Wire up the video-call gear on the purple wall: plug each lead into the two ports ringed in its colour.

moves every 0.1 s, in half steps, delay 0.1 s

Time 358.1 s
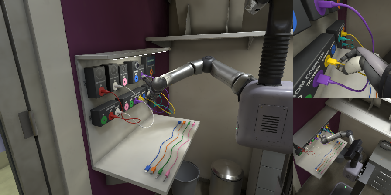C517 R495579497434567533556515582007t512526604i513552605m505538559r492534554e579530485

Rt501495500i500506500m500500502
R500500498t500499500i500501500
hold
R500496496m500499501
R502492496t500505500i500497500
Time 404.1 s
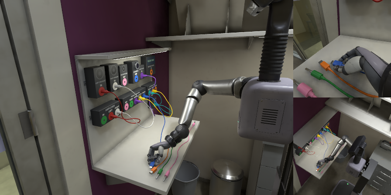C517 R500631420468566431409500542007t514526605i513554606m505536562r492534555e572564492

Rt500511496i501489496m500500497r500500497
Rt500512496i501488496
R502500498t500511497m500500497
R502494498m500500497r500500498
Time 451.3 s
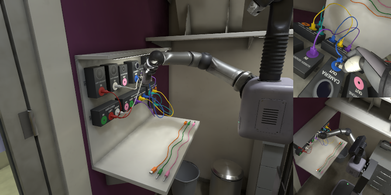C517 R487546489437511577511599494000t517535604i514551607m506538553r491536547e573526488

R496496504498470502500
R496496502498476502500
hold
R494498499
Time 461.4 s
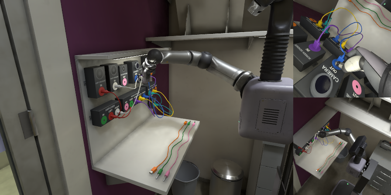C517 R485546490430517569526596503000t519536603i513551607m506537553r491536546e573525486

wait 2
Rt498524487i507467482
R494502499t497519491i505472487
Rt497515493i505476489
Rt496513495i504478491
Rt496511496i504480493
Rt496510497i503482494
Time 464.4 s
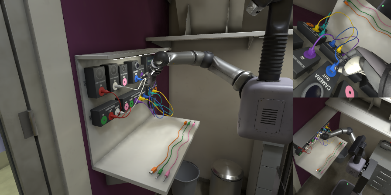C517 R492548487430517569526597502005t512526604i513551605m505536562r491534556e578525490

Rt500504499i500495499m500500499r500500499
Rt500502500i500499500m500501500r501500500
Rt500504499i501495499r500500499
Rt501509498i502491497m500500498r500500498
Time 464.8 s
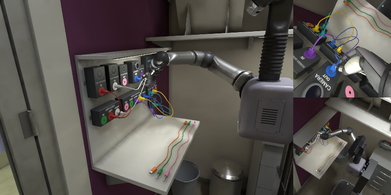C517 R492548487430517569526597502001t513529604i513548605m505536562r492534555e578525490

Rt501513496i502486495
Rm500500497r500500498
R494498499i502490496m500500497r500500498
R492498501t499507498i501493498r500500498
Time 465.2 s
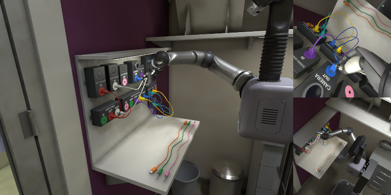C517 R492548487430517569526597503000t514531604i514545605m505537560r492534553e578524490

R490498503t499505498i501495498m500500497r500500498
R488498505t499503499i500496499r500500498
R488498505t499502500i501497499m500500498r500501498
Rt498500500i500497499r500501499
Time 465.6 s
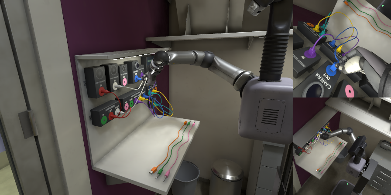C517 R492548487430517569526597502000t514533603i514546605m505537557r492534551e577524490

Ri500498499m500500501r500500501
Rm500500502
Rt498498501m500500503r500499502
Ri500498500r500500502
Rt498499501i501496499m500500502r500500502
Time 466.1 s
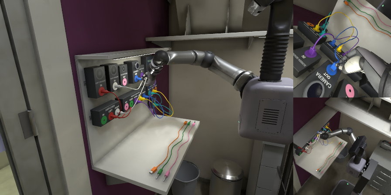C517 R491547487430517569526597502000t515534603i513548605m505537558r492534551e577524489

Rt499505498i502489496r500500501
R492500505t499512495i503482492m500500498r500500498
Rt500515494i504480491
hold
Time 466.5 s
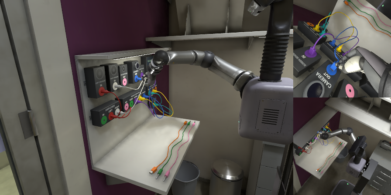C517 R491547487430517569526597503000t516535603i515547605m505537559r491534552e577524489

R492500505m500500497r500500498
R490498503r500501498
R488498503
Rt498514494m500500498r500501498
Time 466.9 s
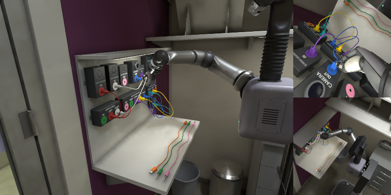C517 R491547487430517569526597502000t517536603i514545605m505537555r491535549e577524489

R488498503
hold
hold
hold
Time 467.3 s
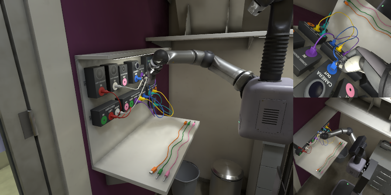C517 R491547487430517569526597502000t517537603i514545605m505537554r491536547e577524489

hold
hold
hold
hold
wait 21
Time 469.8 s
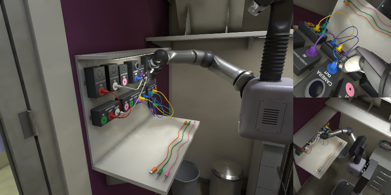C517 R491546486430517569526597502000t517537603i514545605m505537554r491536547e577524489

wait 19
R494504503
R498504502t497511495i503483492m500501499
R500504500t497506497i502488495m500500501r500500501
R500504500t496497500i500498499m500499504r500499504
Rt496491501i499506500m500499508r500497506
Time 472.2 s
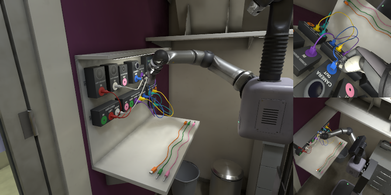C517 R491547486430517569526597502000t517537603i514545605m505537554r491536548e577524489

Rt495490502i499507500r500498506
R502502504t495489502r500499505e501510506
R505504506m500500502
R507502507t500498500
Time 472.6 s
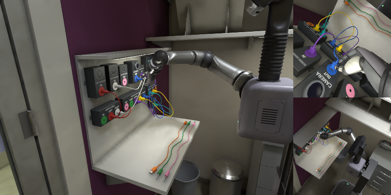C517 R491548487430517569526597502006t512526604i513551605m505537561r491534555e577525490

Rt501501500m500500501
hold
Rt500504500i500498500
Rt500505500i500497500
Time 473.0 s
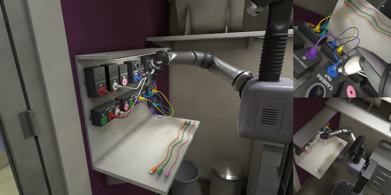C517 R492548488430517569526597502006t513526604i513552605m505537562r491534556e578525491

Rt500505500
Rt500505500i500496500
Rt500501500i500499500
Rt501507498i501493498m500500499r500500499
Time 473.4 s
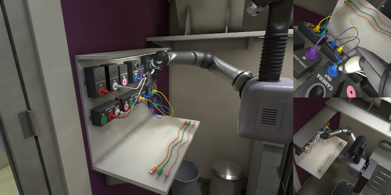C517 R492548488430517569526597502000t513530605i513550606m505537562r491534556e578525491

Rt501513496i502488496m500500497r500500497
Rt502516494i503485494
Rm500500497
R496498498m500500497r500500498
